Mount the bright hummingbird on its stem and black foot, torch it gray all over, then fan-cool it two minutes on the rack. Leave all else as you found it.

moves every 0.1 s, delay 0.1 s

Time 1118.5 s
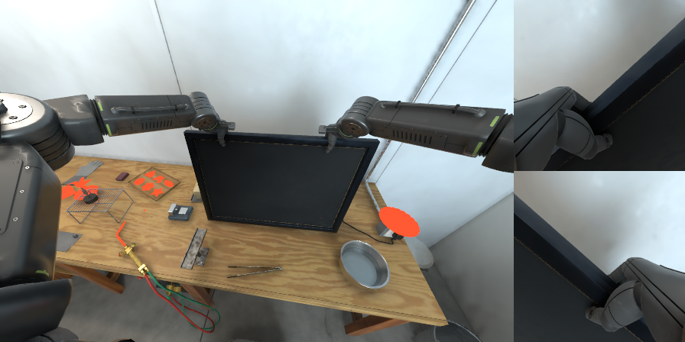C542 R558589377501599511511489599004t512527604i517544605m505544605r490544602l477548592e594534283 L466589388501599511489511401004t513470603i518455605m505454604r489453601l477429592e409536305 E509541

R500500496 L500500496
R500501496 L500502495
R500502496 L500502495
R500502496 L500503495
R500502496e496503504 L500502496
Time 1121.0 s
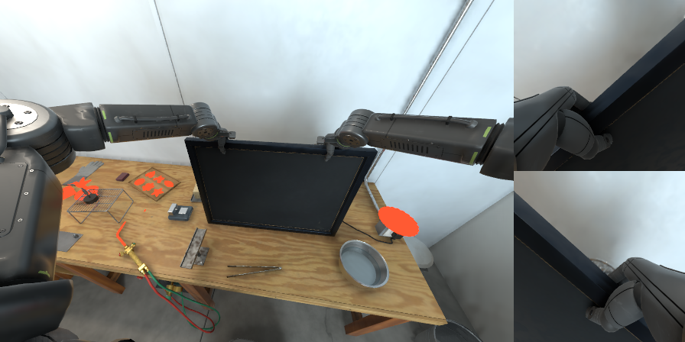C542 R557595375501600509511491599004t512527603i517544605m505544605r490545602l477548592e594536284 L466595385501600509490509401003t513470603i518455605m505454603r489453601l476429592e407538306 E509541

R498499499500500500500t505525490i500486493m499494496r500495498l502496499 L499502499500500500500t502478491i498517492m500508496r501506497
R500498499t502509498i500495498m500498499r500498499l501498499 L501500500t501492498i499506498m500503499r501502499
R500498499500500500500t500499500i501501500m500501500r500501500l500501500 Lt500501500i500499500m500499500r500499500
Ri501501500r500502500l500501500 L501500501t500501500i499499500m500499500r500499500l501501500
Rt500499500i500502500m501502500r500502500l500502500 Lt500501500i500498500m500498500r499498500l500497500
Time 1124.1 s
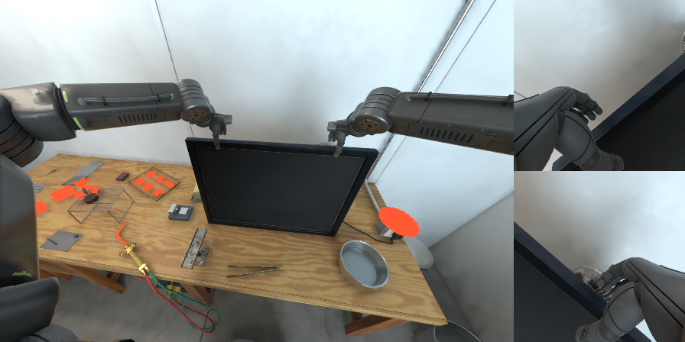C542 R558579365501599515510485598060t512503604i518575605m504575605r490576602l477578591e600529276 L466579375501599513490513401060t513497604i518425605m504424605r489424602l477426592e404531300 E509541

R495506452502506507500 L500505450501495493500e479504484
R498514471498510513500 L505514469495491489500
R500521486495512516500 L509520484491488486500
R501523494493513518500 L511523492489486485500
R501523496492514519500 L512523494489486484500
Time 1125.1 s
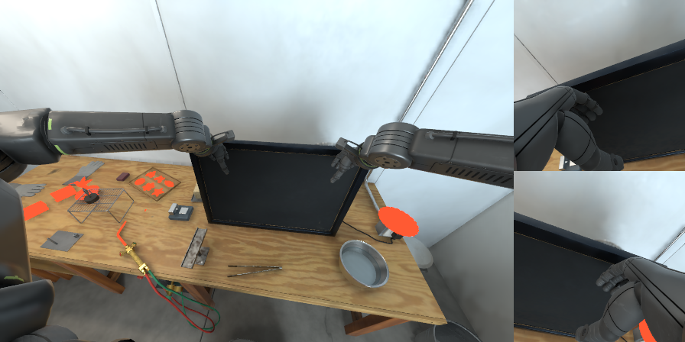C542 R555591349469594511541503591060t512503604i518575605m504575605r490576602l477578591e611536268 L472591358531595502521495402060t513497604i518425605m504424605r489424602l477426592e397536298 E509541

R501524496493514519500 L512524495489485483500e503512507
R501523495493515519500 L512524494489485483500e502512506
R501523494493515520500 L512523493489486483500
R501523494493515519500 L512523492489486483500
R501523494493514519500 L512523493489486483500
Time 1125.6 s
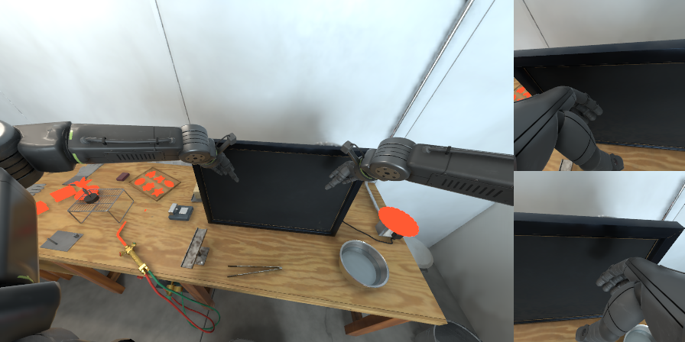C542 R555601347446583510555526579060t512503604i518575605m504575605r490576602l477578591e614543267 L478600356554584497537473411060t513497604i518425605m504424605r489424602l477426592e397543300 E509541

R500524495492514519500 L512524493489485483500
R500524495493514519500 L512525493489485483500
R500524495493515519500 L512524493489485483500
R500524494493515519500e504515497 L512524493489485483500
R500523494493515519500e503515498 L512524493489485483500
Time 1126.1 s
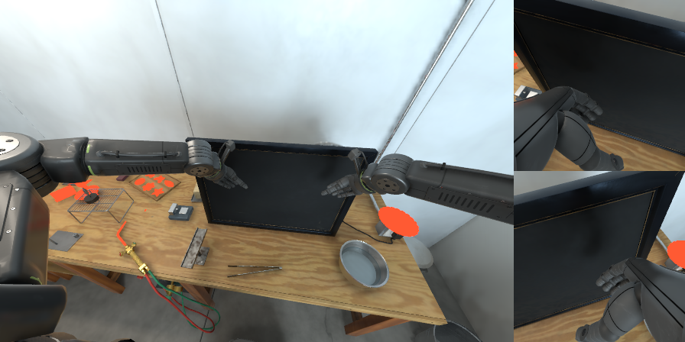C542 R554609346430570514559546566060t512503604i518575605m504575605r490576602l477578591e616549265 L483609354571571498544453423060t513497604i518425605m504424605r489424602l477426592e398548302 E509541

R500524494493515519500e504514496 L512524492489486483500
R500524494493515519500e503515497 L512524492490486482500
R499524494493514519500 L513524492490486482500
R499524493493514519500 L513524493489485483500
R499524493493514519500 L513525492489485483500e504521503
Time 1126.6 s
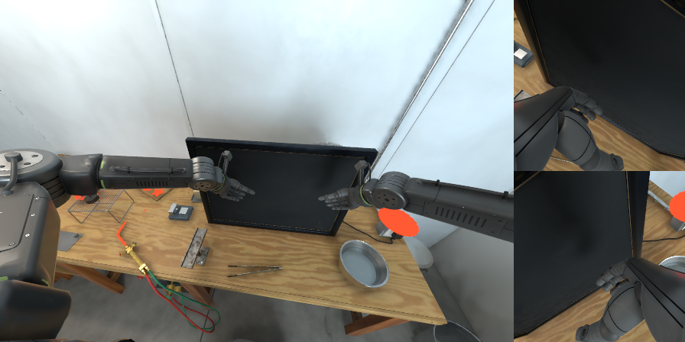C542 R554619345417551524556568548060t512503604i518575605m504575605r490576602l477578591e617556264 L489618352586551505544431442060t513497604i518425605m504424605r489424602l477426592e398558303 E509541

R499524493493515519500 L513525492489485483500e504525502
R499524494492515519500 L513525491489486483500e502531499
R499522494493514518500 L512522492490487484500e501534497
R499519495494511515500 L510519493491489487500e501532496
R499513496496508511500 L507513495494492490500
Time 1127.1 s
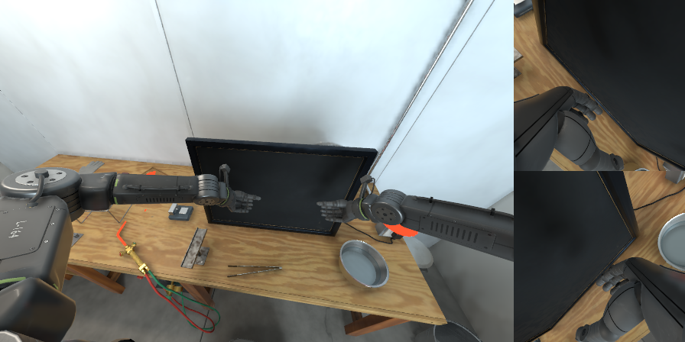C542 R553627343413534535545583532060t512503604i518575605m504575605r490576602l477578591e618561262 L494626350593534514537417459060t513497604i518425605m504424605r489424602l477426592e398566303 E509541

R499507497
hold
L500501498
hold
hold
hold
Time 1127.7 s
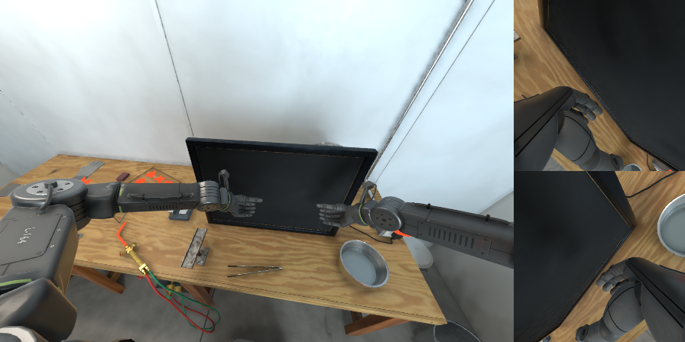C542 R553629343412529539541587528060t512503604i518575605m504575605r490576602l477578591e618563262 L495629349594529518533413464060t513497604i518425605m504424605r489424602l477426592e398573302 E509541

hold
R499500499 L500500500
R498500500
hold
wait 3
Le500508498
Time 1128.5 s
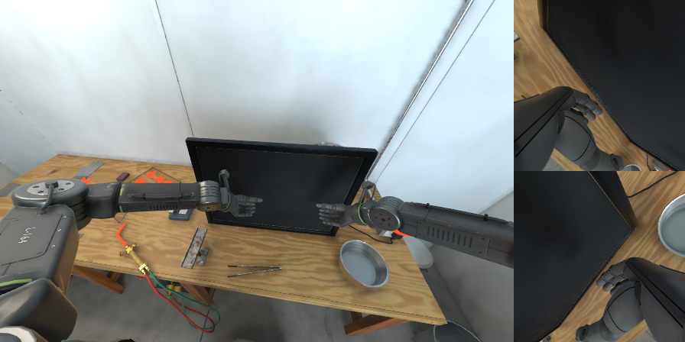C542 R553629343412529539541587528060t512503604i518575605m504575605r490576602l477578591e618563262 L495629350594529518533413464060t513497604i518425605m504424605r489424602l477426592e399573302 E509541

Le498520493
Le497532488
Le499539485
Le500543482
Le503544481
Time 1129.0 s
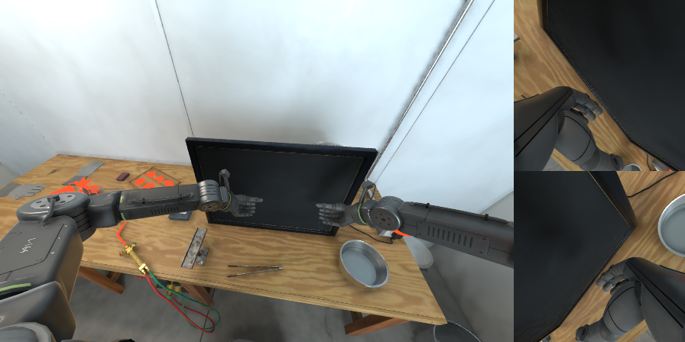C542 R553629343412529539541587528060t512503604i518575605m504575605r490576602l477578591e618563262 L495629350594529518533413464060t513497604i518425605m504424605r489424602l477426592e398580299 E509541

Le507546480
Le510546479
Le514548477
L499499499e519549476
Le523548475
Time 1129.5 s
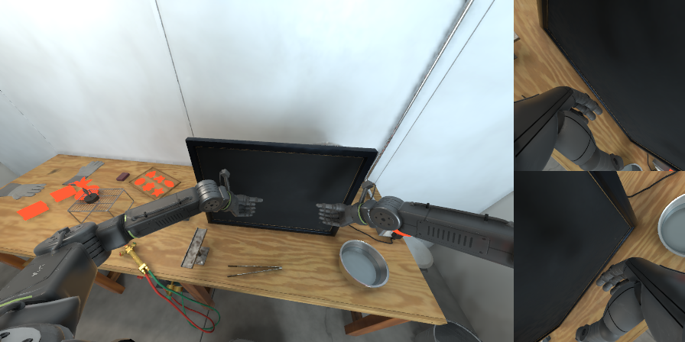C542 R553629343412529539541587528060t512503604i518575605m504575605r490576602l477578591e618563262 L495629350594529517534413464060t513497604i518425605m504424605r489424602l477426592e400597292 E509541

hold
Le513522488
hold
hold
hold
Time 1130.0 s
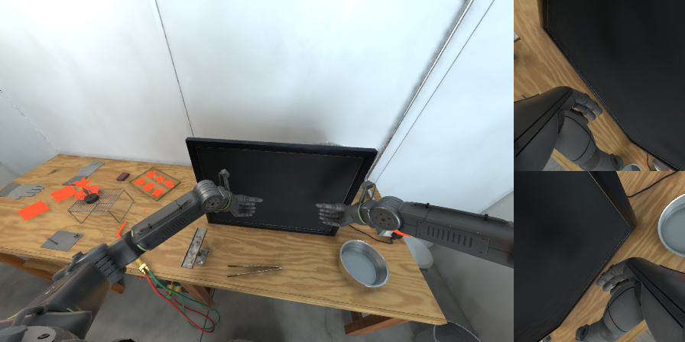C542 R553629343412529539541587528060t512503604i518575605m504575605r490576602l477578591e618563262 L495629350594529518534413464060t513497604i518425605m504424605r489424602l477426592e406609285 E509541

hold
hold
Re501508497
Re502519492
R499499498e502530488
Re501535486
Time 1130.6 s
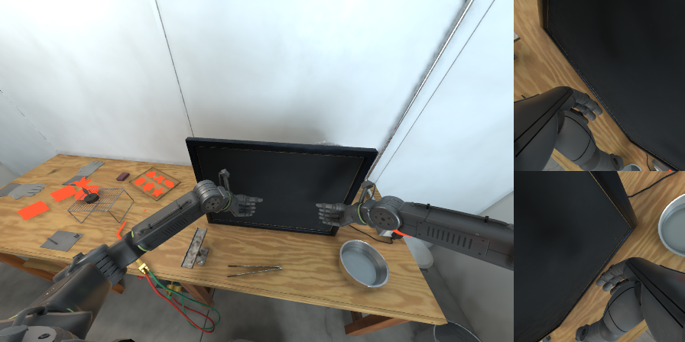C542 R553629343412529539541587528060t512503604i518575605m504575605r490576602l477578591e618565261 L495629350594529518534413464060t513497604i518425605m504424605r489424602l477426592e406610285 E509541

Re500535486
Re498535486
Re496536487
Re494537487
Re491538488 L499500499
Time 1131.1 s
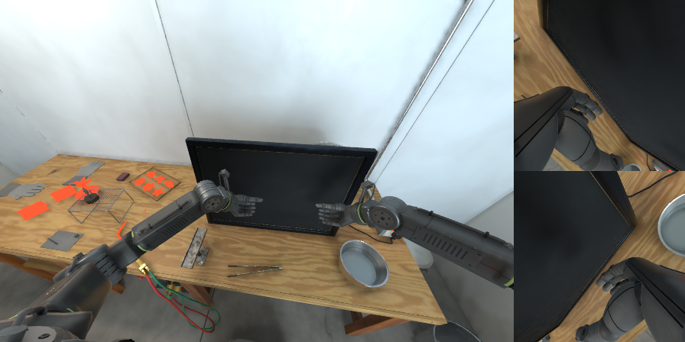C542 R553629343412529538541587528060t512503604i518575605m504575605r490576602l477578591e618578256 L495629350594529518534413464060t513497604i518425605m504424605r489424602l477426592e406610285 E509541

Re489539488
Re486541488
Re482544488
Re477547489
Re473548490
